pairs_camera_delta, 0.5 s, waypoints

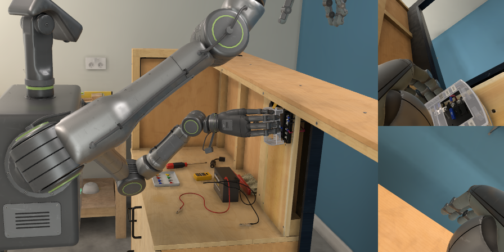R 301 -269 1179, -4 97 25, 98 -1 19, 114, tips 18 -13 147, 25 124 148, 5 125 149, -15 125 145, -33 123 122. L 261 0 1531, 94 -10 32, -32 -11 94, 78, tips 18 -8 148, 25 -104 149, 5 -104 149, -15 -105 145, -32 -101 130. Camera 759, 3 -97 -25

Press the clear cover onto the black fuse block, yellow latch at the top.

R: position x=+0 y=+0 z=+1 | L: position x=-1 y=-8 z=+7 rotation rx=+6.6 ry=+6.9 rz=+6.4 grip=-15 thumb thumb_x=+1 thumb_y=-29 thumb_z=-3 index index_x=+0 index_y=+16 index_z=-1 middle middle_x=+0 middle_y=+10 middle_z=-1 ring ring_x=+0 ring_y=+3 ring_z=+0 little little_x=+0 little_y=+0 little_z=+0
